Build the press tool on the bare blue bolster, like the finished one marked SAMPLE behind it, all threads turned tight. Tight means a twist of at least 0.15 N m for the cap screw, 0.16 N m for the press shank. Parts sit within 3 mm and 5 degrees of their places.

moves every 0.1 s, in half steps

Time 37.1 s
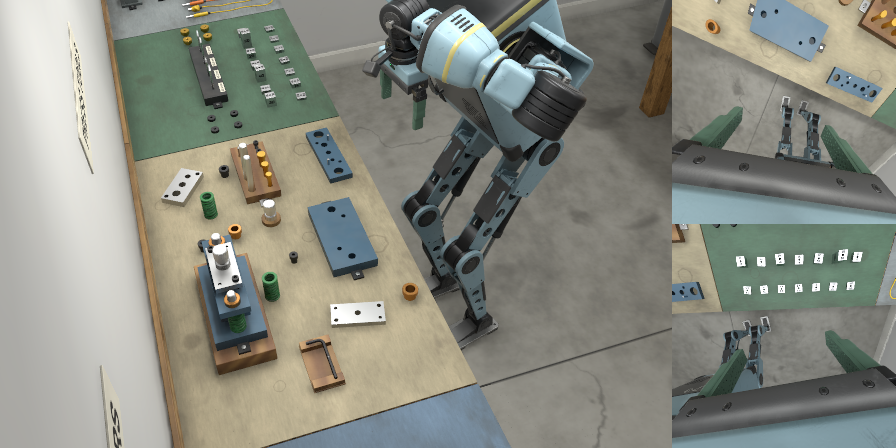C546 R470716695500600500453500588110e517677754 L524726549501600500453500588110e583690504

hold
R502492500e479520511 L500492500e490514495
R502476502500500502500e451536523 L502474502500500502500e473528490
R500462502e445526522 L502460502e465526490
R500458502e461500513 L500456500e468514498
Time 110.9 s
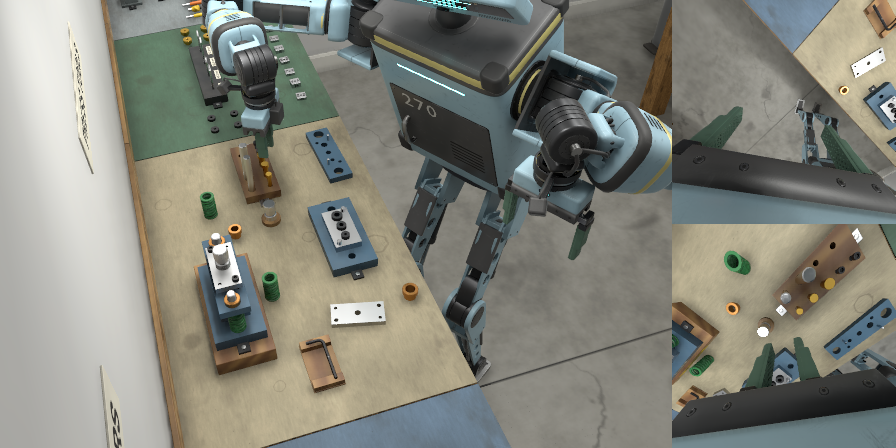C546 R449753556500600500529500596028e426705628 L574716451501600501426500567110e640696465

R425508545500544500500
R444526534500530502500
R469528518
R490520505500504500500
R500510498
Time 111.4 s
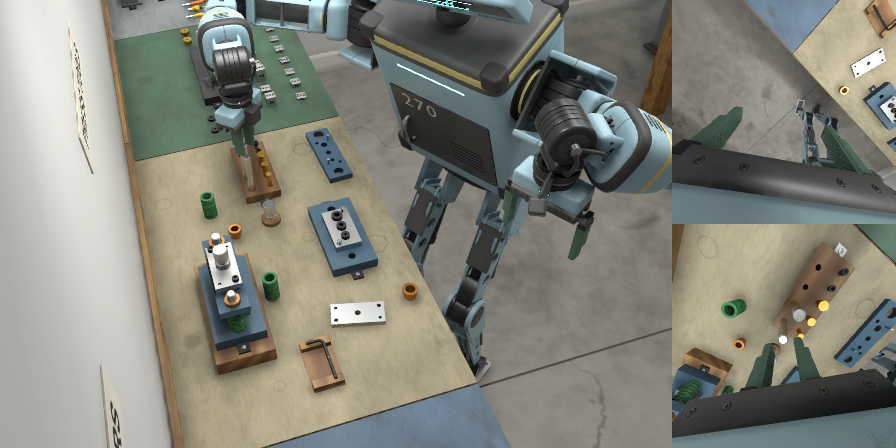C546 R438758562500600500546500589028e427709639 L574716451501600501426500567110e640696465

hold
R500502500
hold
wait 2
R500514500
R500532498
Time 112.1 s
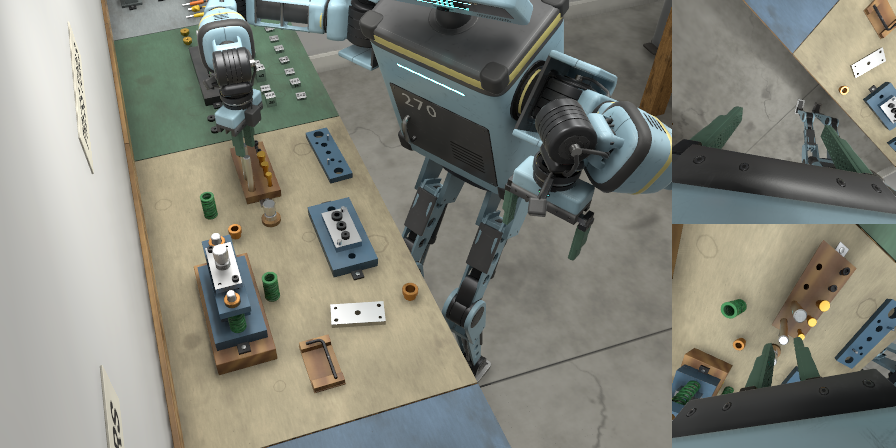C546 R438759562500600500546500589028e427709639 L574716451501600501426500567110e640696465

R500546500
R500552500
R500552500e500510498
R500544498
R500528498500500502500
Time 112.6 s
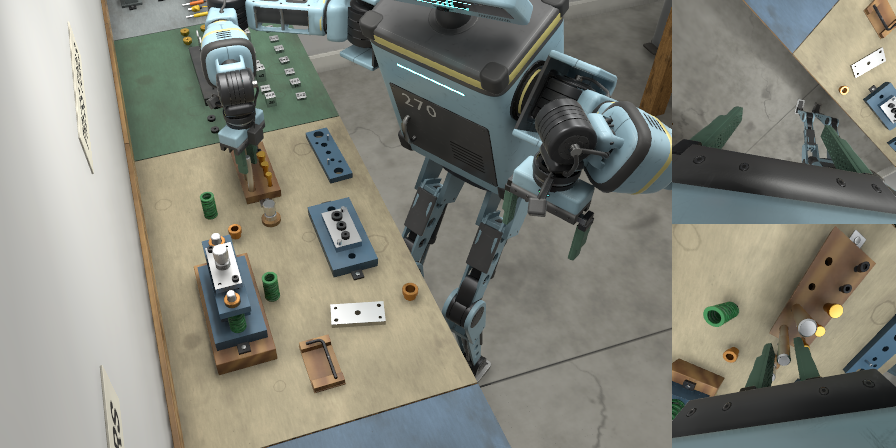C546 R438772562500600500546500589028e427713638 L574716451501600501426500567110e640696465

R500518500
R500508500
hold
hold
R500500500500500500472
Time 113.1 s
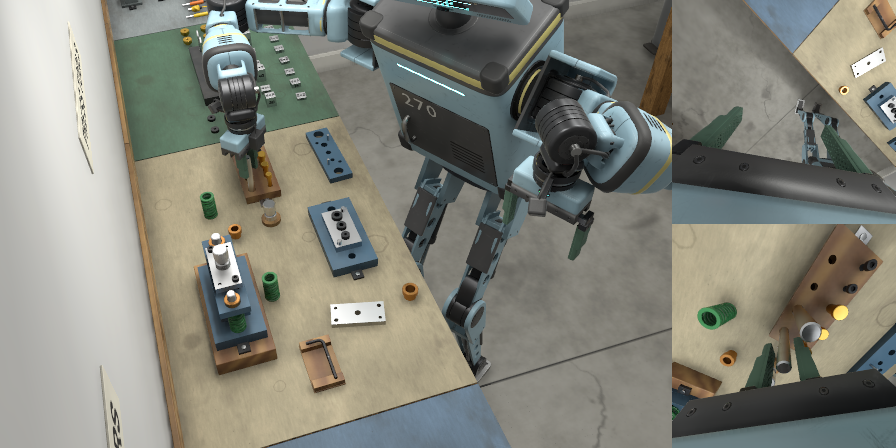C546 R438774562499600500546500589028e427714638 L574716451501600501426500567110e640696465

hold
hold
hold
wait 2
R500472500
R504444498
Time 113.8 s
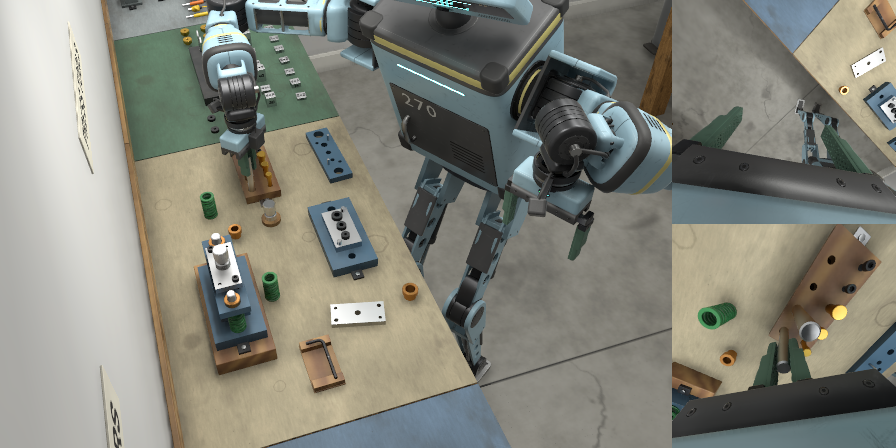C546 R439772562499600500546500589015e427713638 L573717451501600501426500567110e640696465

R519430483
R540430463
R562440438
R579458421e495466396
R589474414
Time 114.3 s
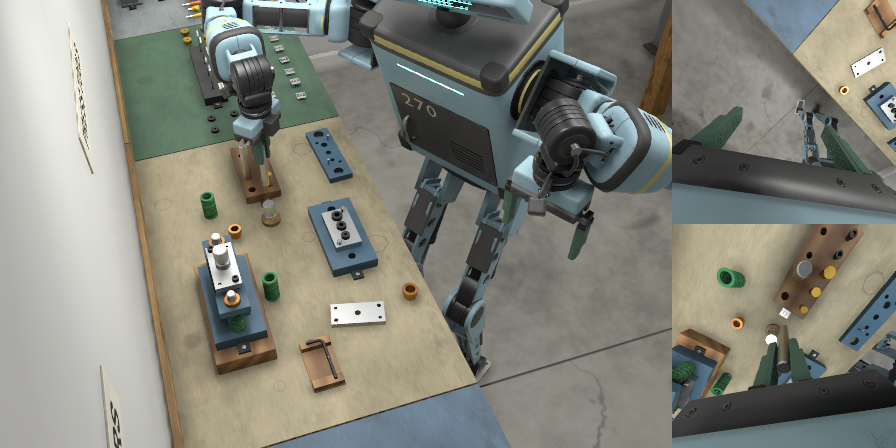C546 R451756550499600500546500589015e426706622 L573716451501600501426500567110e640696465

R589482414
R589490414
R591496414
R590504412e540488381
R590512412e547492389
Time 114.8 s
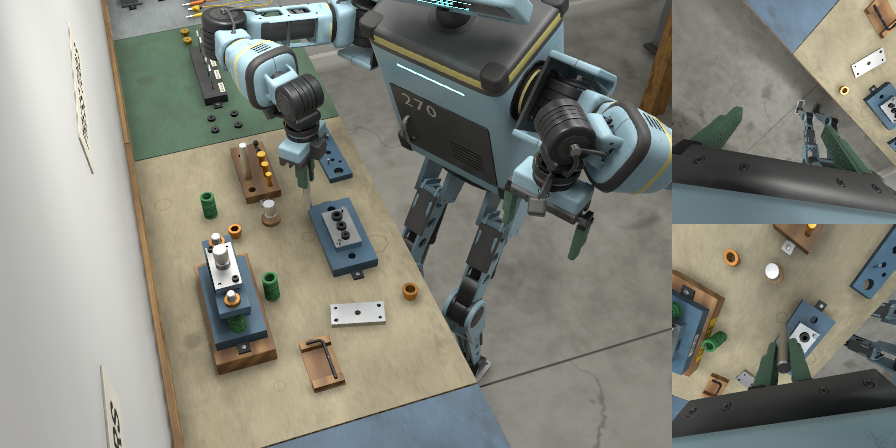C546 R476754527499600501546500589015e433702590 L573717451501600501426500567110e640696465

R589520414e553502394
R583530420e558514402
R564540438e547520427
R543544455e535522452
R521536479
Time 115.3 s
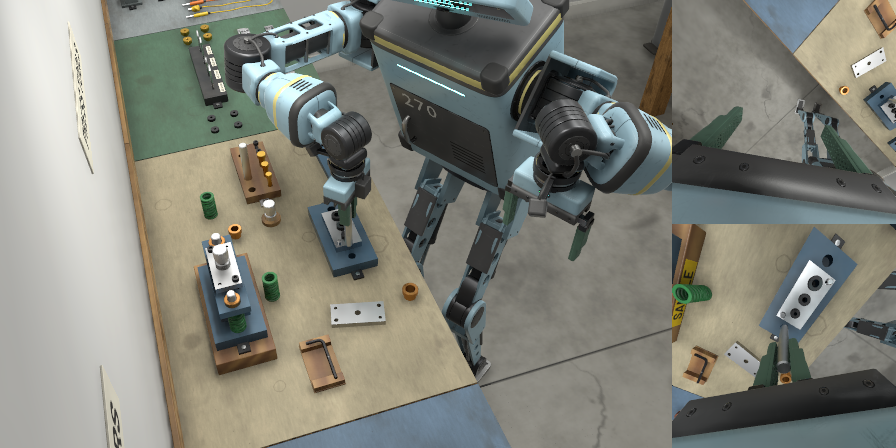C546 R496763508499600501546500589015e446706567 L574717451501600501426500567110e640696465

R506520494
R498510500
hold
hold
hold
hold
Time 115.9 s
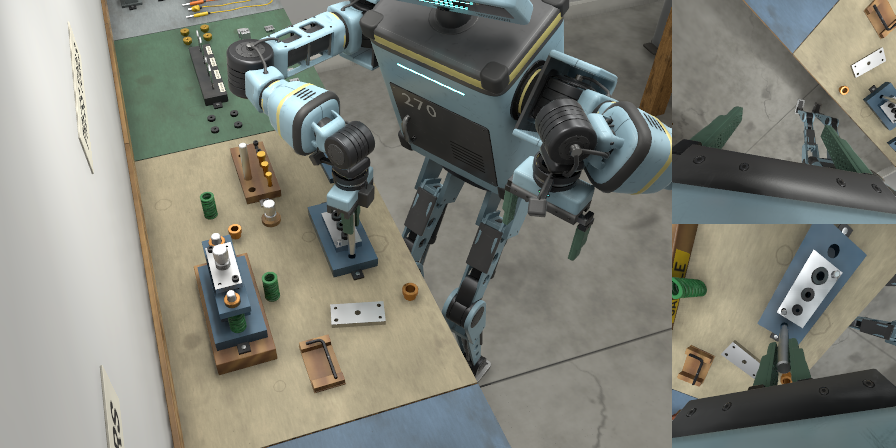C546 R497766507499600500546500589015e447707566 L574717451501600501426500567110e640696465

R500510502
R500522502500500498500
R500524502
R500516502
R500508502
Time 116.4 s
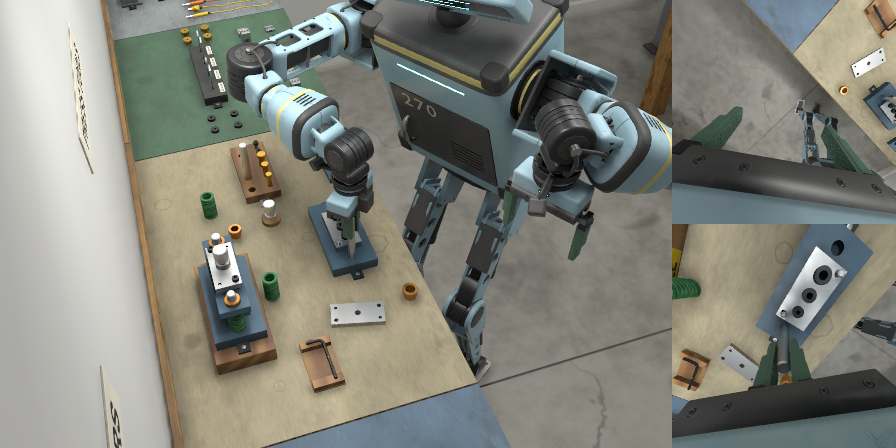C546 R497771508500600500546500589015e447710566 L573717451501600501426500567110e640696465

hold
hold
R500508500
R500514500
R500514500
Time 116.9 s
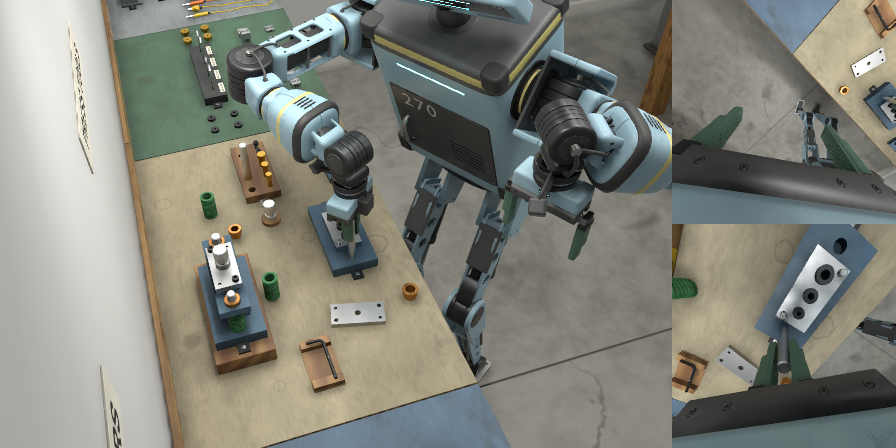C546 R497773508500600500546500589015e446711566 L574717451501600501426500567110e640696465

R500510502500500500510
hold
R500502500
hold
hold
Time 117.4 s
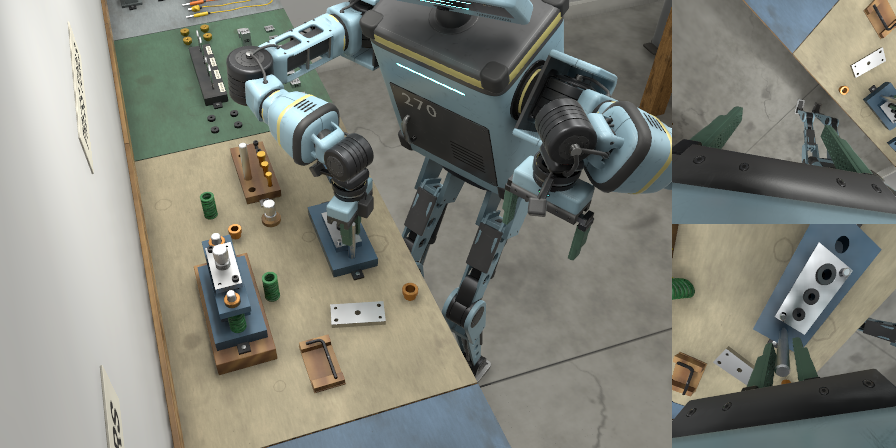C546 R497774508500600500546500589025e446712566 L574716451501600501426500567110e640696465

hold
hold
hold
R500482500
R500464500
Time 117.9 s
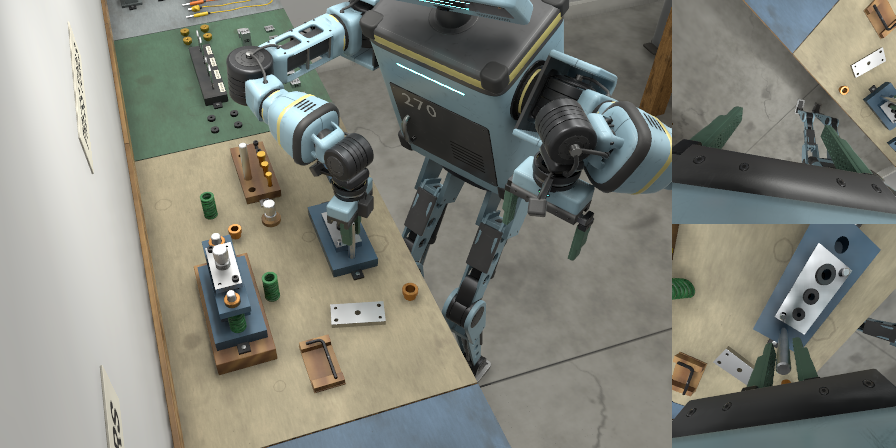C546 R497773508500600500546500589025e446711566 L573717451501600501426500567110e640696465

R500440500
R498426504500500500506
R483426519
R465438540
R444452562
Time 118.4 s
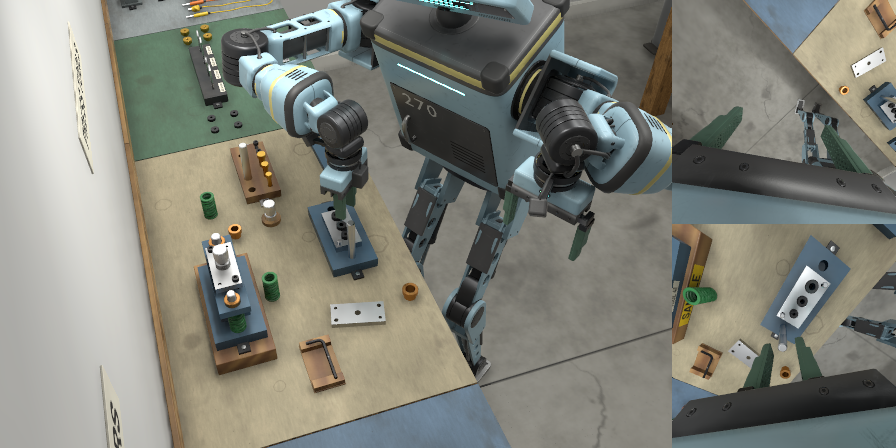C546 R493755512500600500546500589031e443702572 L574717451501600501426500567110e640696465

R429462577e450480587
R422474587e449486602
R420480589
R420488589
R418490588
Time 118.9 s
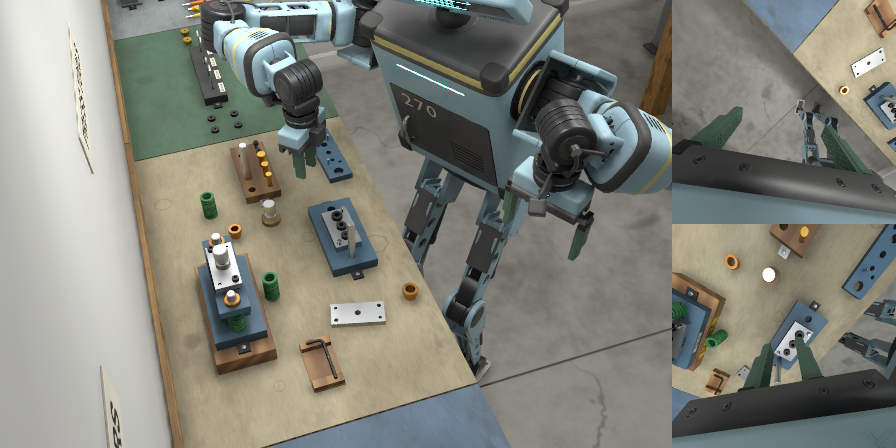C546 R472748534500600499546501589031e430700599 L574717451501600501426500567110e640696465

R420496589
R420500589e488512617
R420506587e497512614
R420510587e505518614
R420518587e513524609
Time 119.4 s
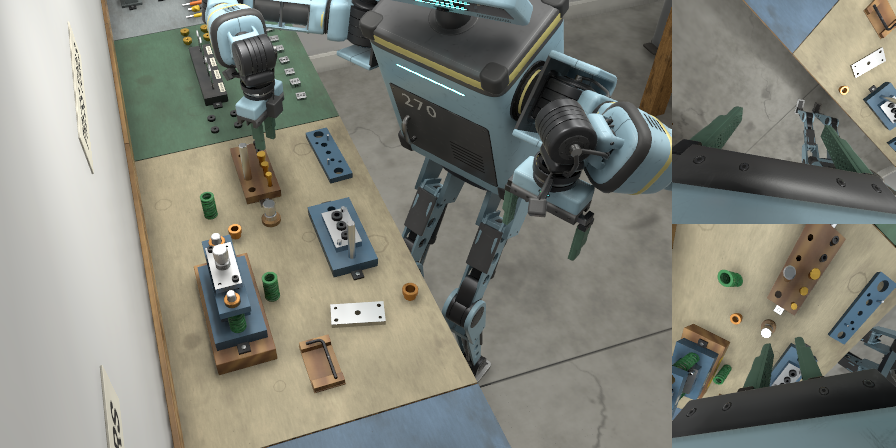C546 R449749558500600499546500589031e427705632 L574716451501600501426500567110e640696465

R425526583e519526599
R442536564e519520571
R461538543e515516547
R481530519e508512524
R494522506
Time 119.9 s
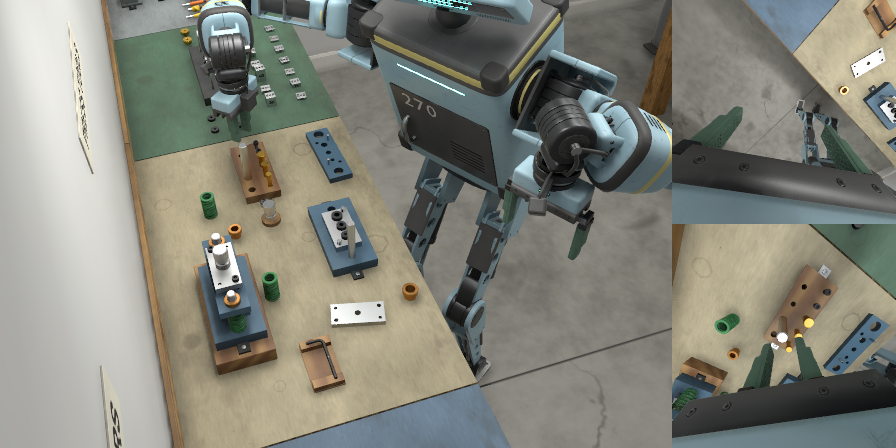C546 R435757573500600500546500589031e430710650 L574717451501600501426500567110e640696465

R500508500
hold
hold
hold
hold
R498514498
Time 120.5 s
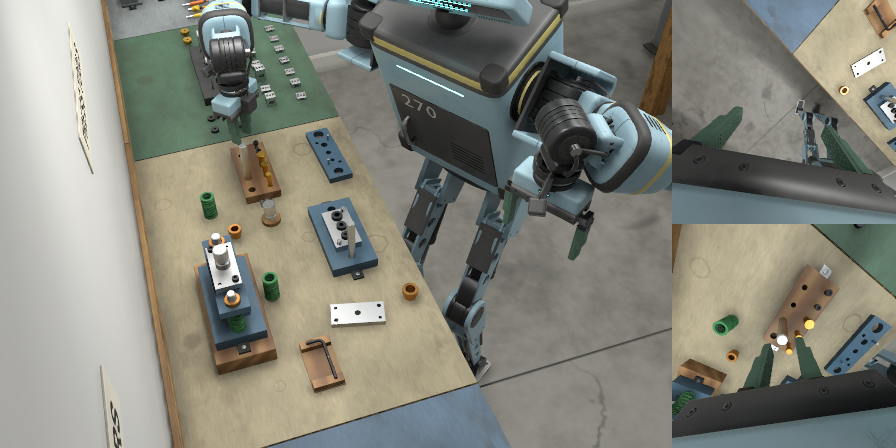C546 R435758573500600500546500589031e430710650 L573716451501600501426500567110e640696465

R498532496
R498546496502500500500
R498552498
R500550500
R500544500
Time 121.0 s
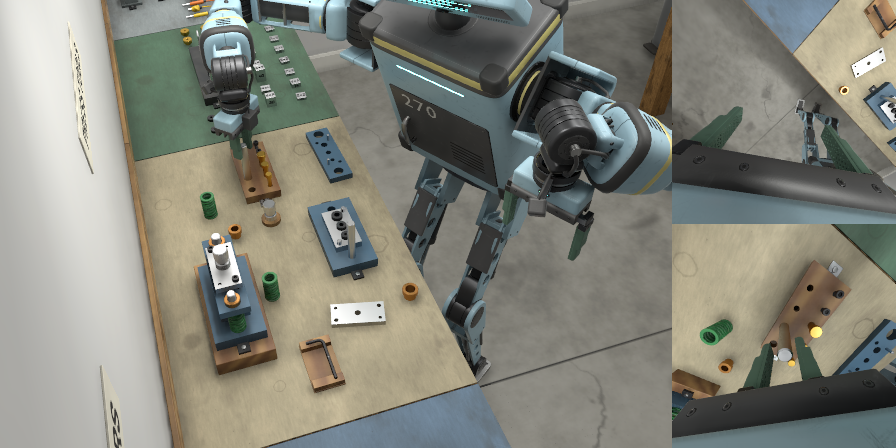C546 R435770573500600501546499589031e430714649 L573717451501600501426500567110e640696465

R500530500
R500516500
R500506500
hold
hold
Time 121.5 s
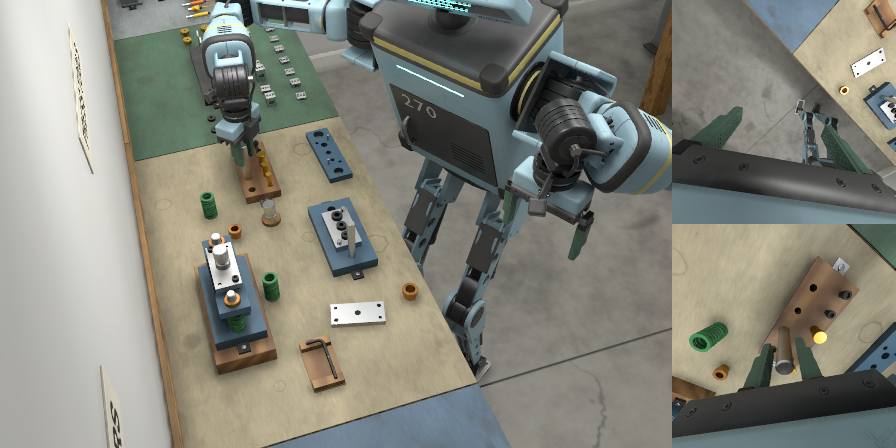C546 R435774573500600501546499589031e430715649 L574716451501600501426500567110e640696465

R500500500500500500469
hold
hold
hold
hold
hold
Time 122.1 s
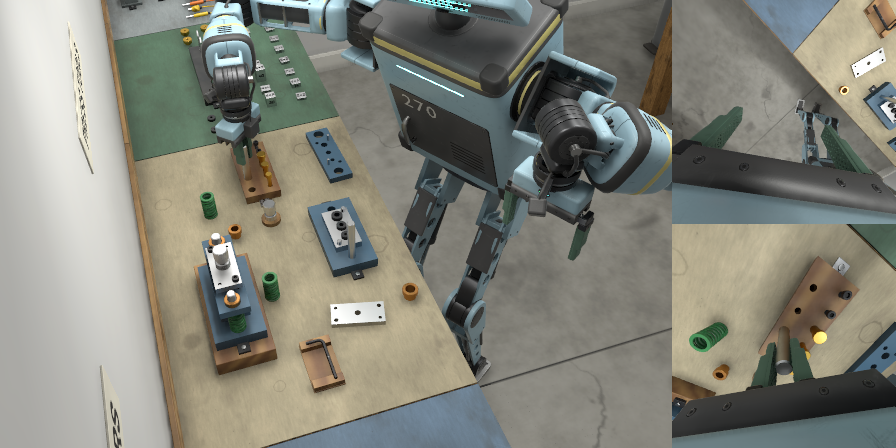C546 R435774573500600501546500589018e430715649 L574717451501600501426500567110e640696465

R500472500
R502444498
R517424489e497472488
R539420477
R563432460
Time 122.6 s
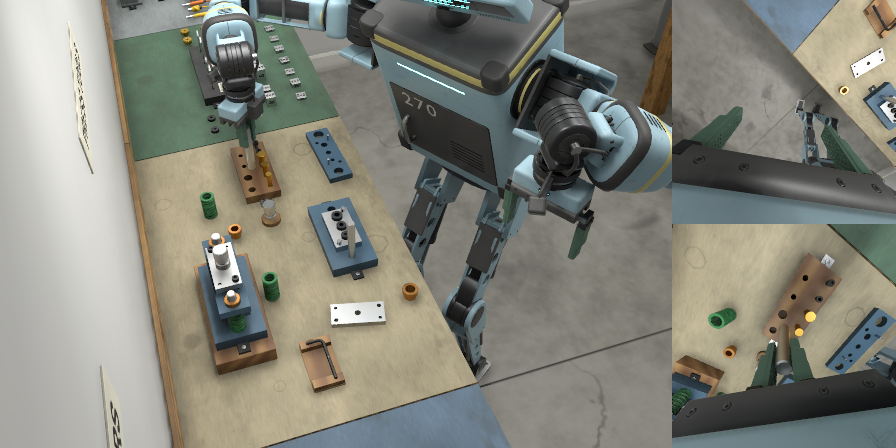C546 R441758569500600500546500589018e429710646 L574716451501600501426500567110e640695465

R585456448
R596472442e484474409
R600486439e487476401
R600500439e495480392
R598510439
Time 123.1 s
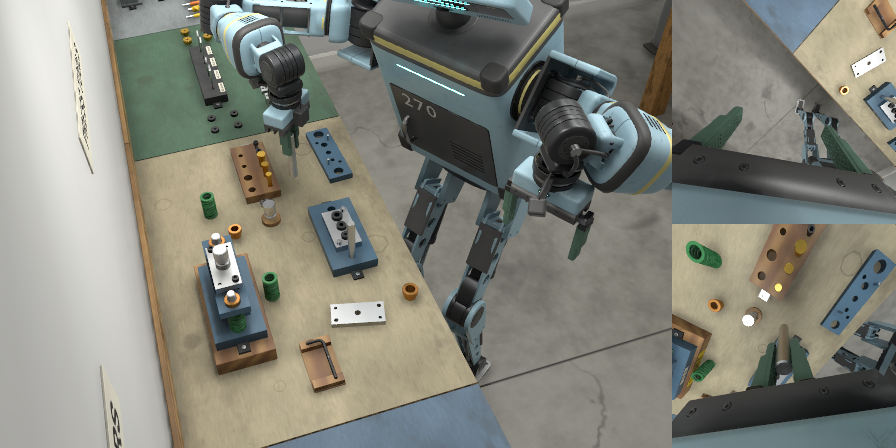C546 R467754554500600501546499589018e426704621 L574716451501600501426500567110e640696465

R594524442
R589538446500500500500
R565544460
R540544475
R517534489
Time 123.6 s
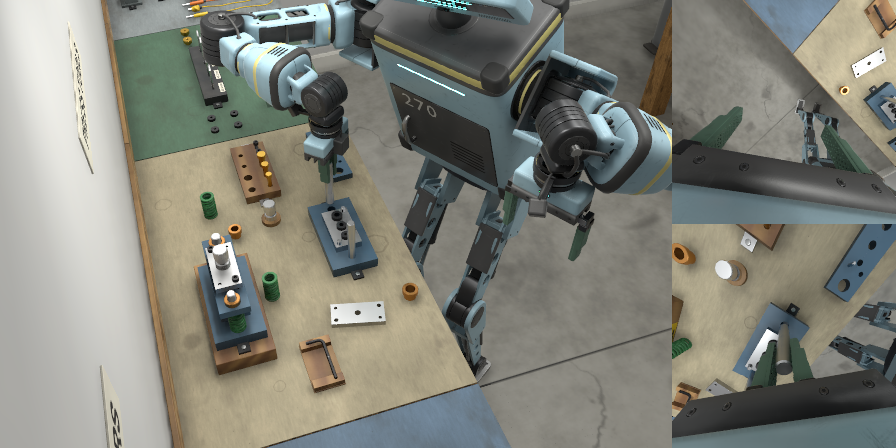C546 R486764543500600501546499589018e430707597 L574717451501600501426500567110e640696465

R504520498
hold
hold
R500498500
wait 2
R500512502498500500500
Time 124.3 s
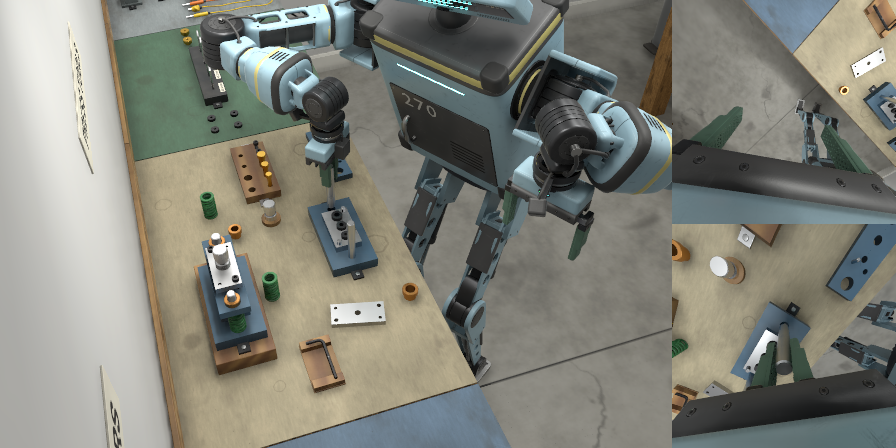C546 R486766543500600501546499589018e430709596 L573716451501600501426500567110e640696465

R500522502
R500522502e498506502
R500516502
R500508500
hold
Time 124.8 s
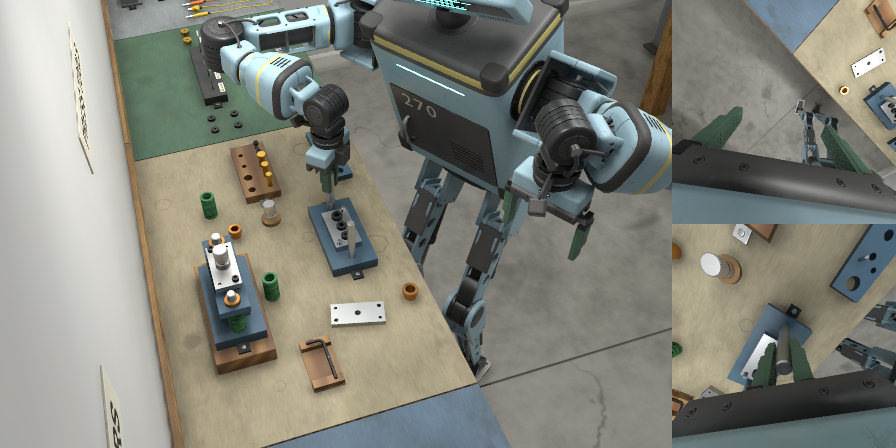C546 R486771544500600500546500589018e429711596 L574717451501600501426500567110e640696465

hold
hold
R500506500
R500514500
R500514500
R500510500500500500510
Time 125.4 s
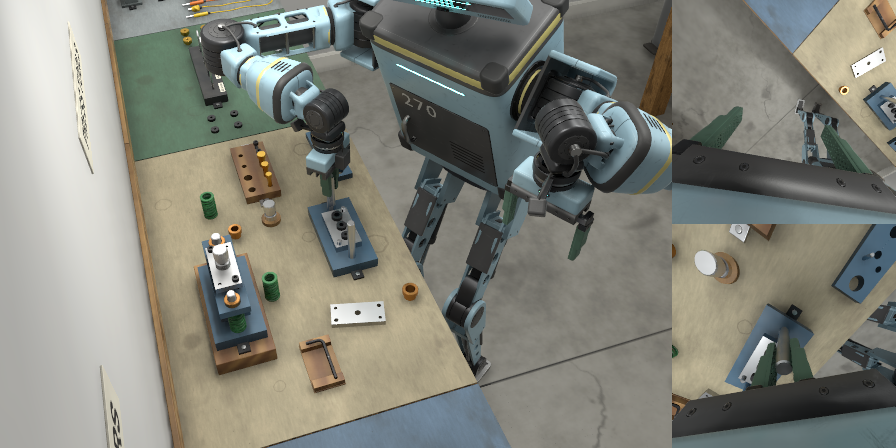C546 R486774544500600500546500589018e429713596 L573716451501600501426500567110e640696465

hold
hold
hold
hold
hold
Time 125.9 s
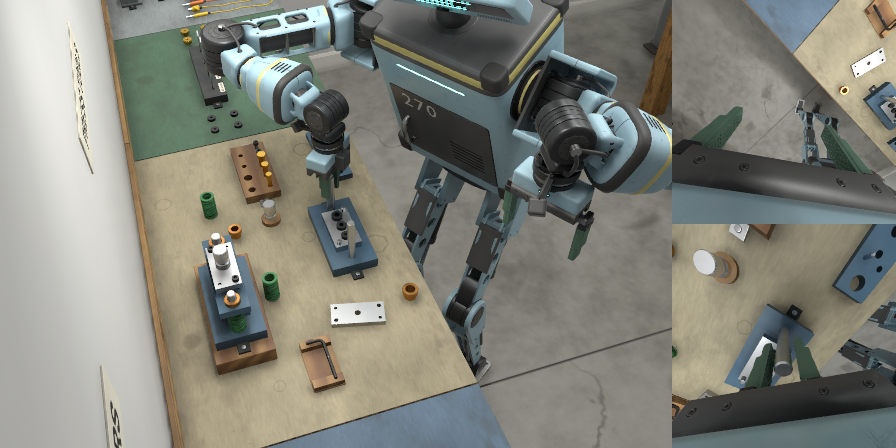C546 R486774544500600500546500589028e429713596 L574717451501600501426500567110e640696465

hold
hold
hold
hold
R500484500
R500464500
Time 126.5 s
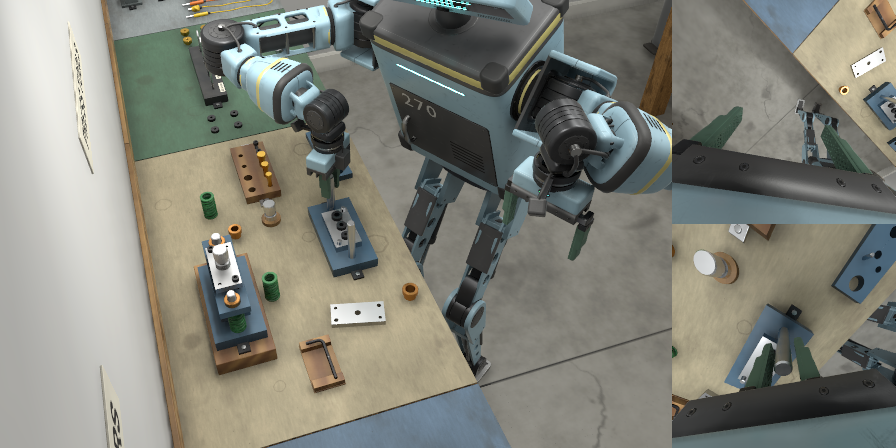C546 R486773544500600500546500589028e429712596 L573717451501600501426500567110e640696465

R500440500
R496426502500500500516
R478430501
R454446503e494472536
R422466507e488484561
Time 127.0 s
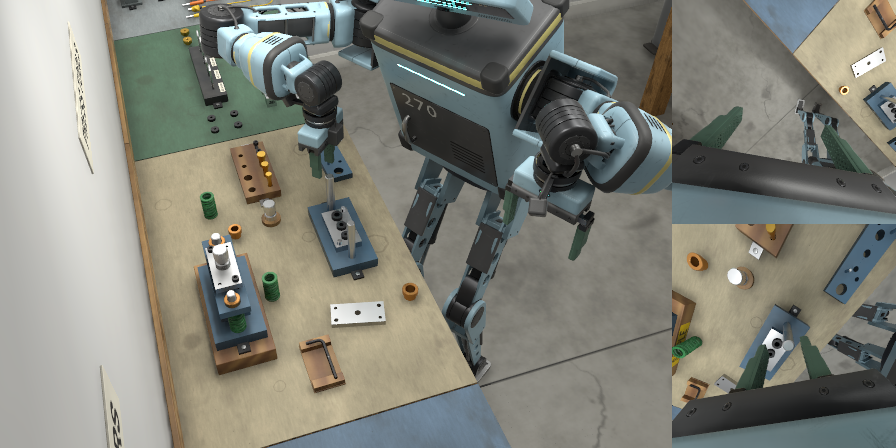C546 R481756544500600500546500589044e429704601 L574717451501600501426500567110e640696465

R396482509
R384498510
R382508510
R384516510
R386522507
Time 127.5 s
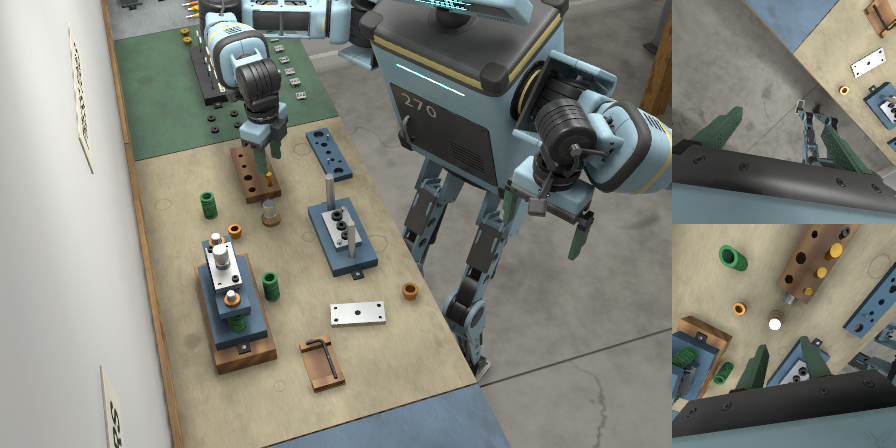C546 R450756546500600500546500589044e426707619 L574716451501600501426500567110e640696465

R386528507e500510532
R388536509
R394542507
R402552506
R428552505
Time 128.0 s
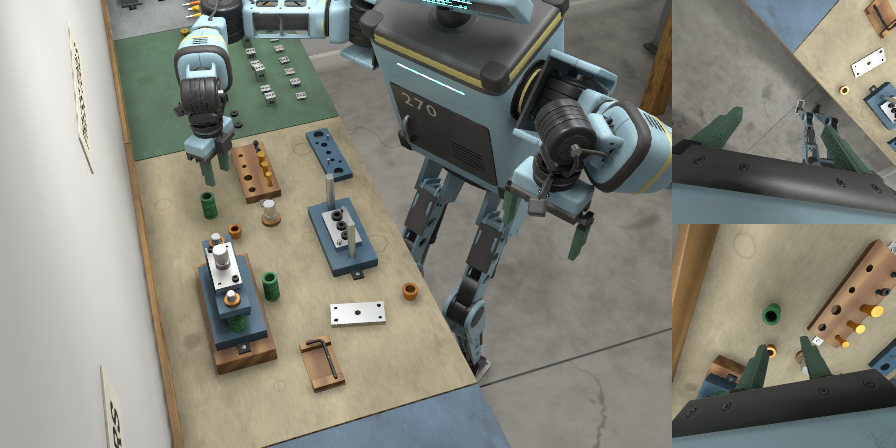C546 R421766548500600500546500589044e426712625 L573717451501600501426500567110e640696465

R456550503
R480536499
R494520498
hold
R502502500
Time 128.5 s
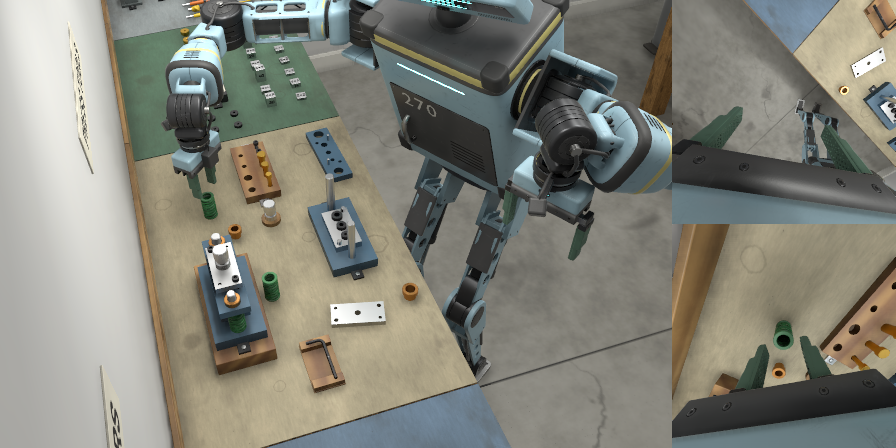C546 R415774548500600500546500589044e426715624 L574716451501600501426500567110e640696465

hold
hold
hold
R500516498
R500534498
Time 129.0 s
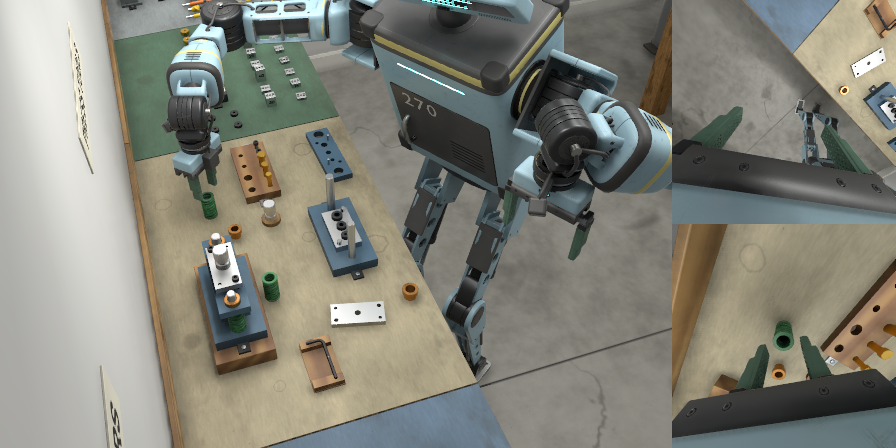C546 R415777548499600500546500589044e426715624 L574716451501600501426500567110e640696465

R500546498
R500546498
R500534500
R500518500
R500506500
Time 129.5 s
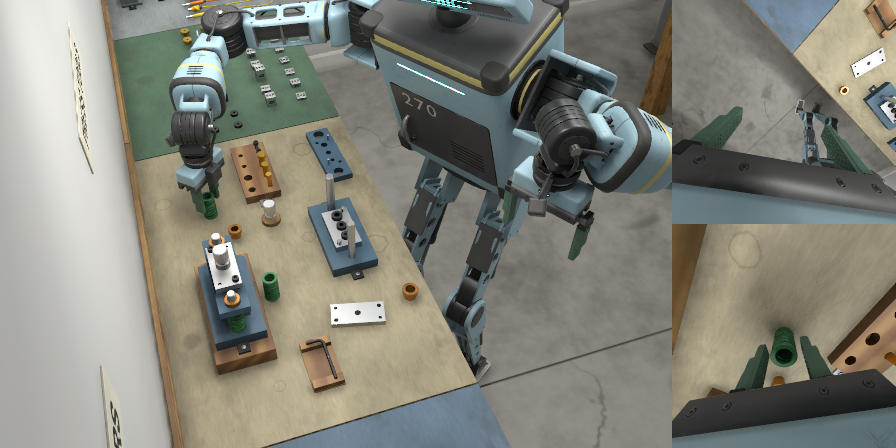C546 R415785548499600500546500589044e426719623 L574716451501600501426500567110e640696465

hold
hold
R500500500500500498460
R500500500500500498460
R500500500500500500460
R500500500500500500469
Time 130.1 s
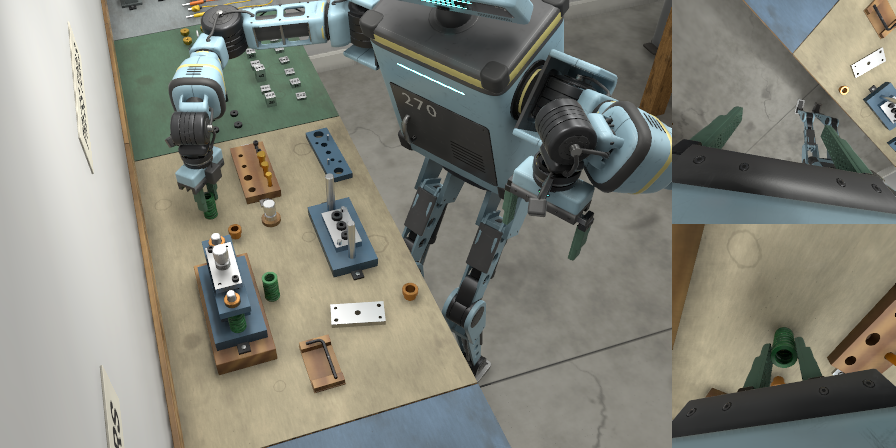C546 R415786548500600500546500589031e426720624 L574716451501600501426500567110e640696465

hold
hold
R504482500
R510460499
R532434496e498468504
R558420496
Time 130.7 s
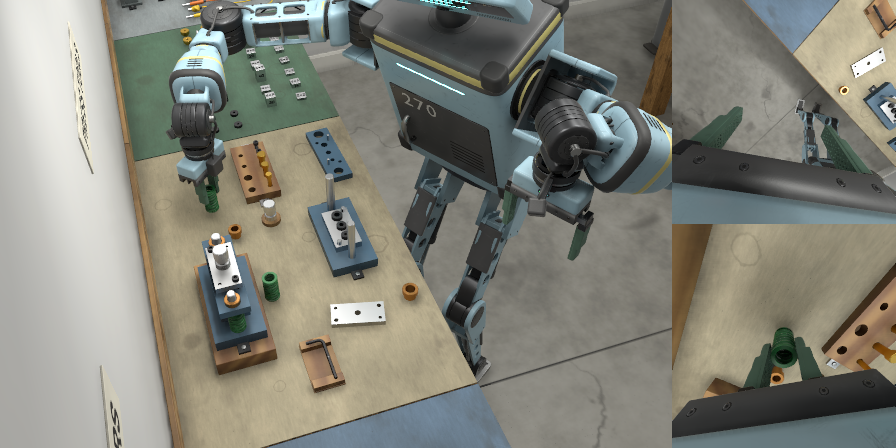C546 R418778547500600500546500589031e425716624 L573717451501600501426500567110e640696465

R580416495
R590420492
R596428492
R600432491500500500500
R604436493
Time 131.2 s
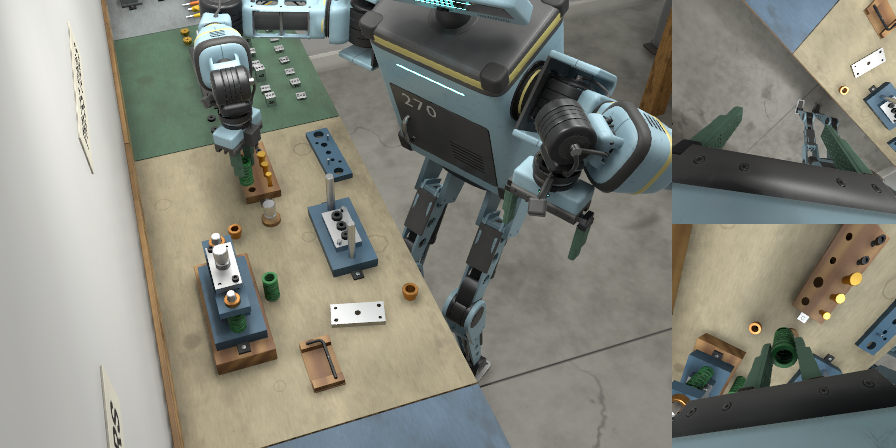C546 R442757546500600499546501589031e426708621 L573716451501600501426500567110e640696465

R606438493e505462460
R608442491e509458449
R610446491e512456443
R612456491
R608468491
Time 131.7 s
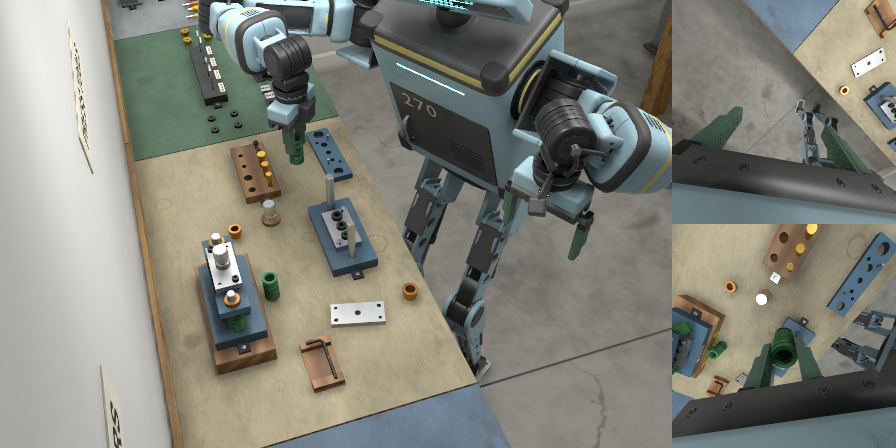C546 R472742544499600499546501589031e428697608 L574717451501600501426500567110e640696465

R586492492
R560512494
R532520498
R510516499
R500508500
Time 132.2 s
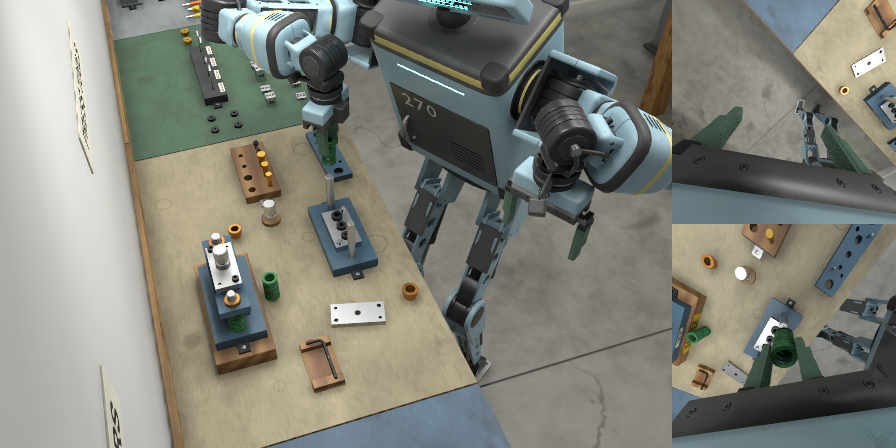C546 R486743543500600500546500589031e431696598 L573717451501600501426500567110e640696465

hold
hold
hold
hold
R500520500
R500540500
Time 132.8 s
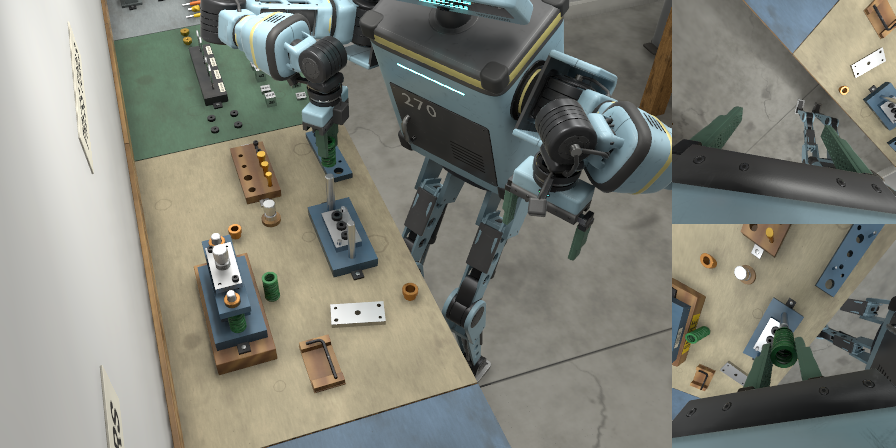C546 R486745543500600499546500589031e431697598 L574716451501600501426500567110e640696465

R498548500
R498544500e498518498
R500532500500500502500e498510498
R500520500e500508496
Re500506498
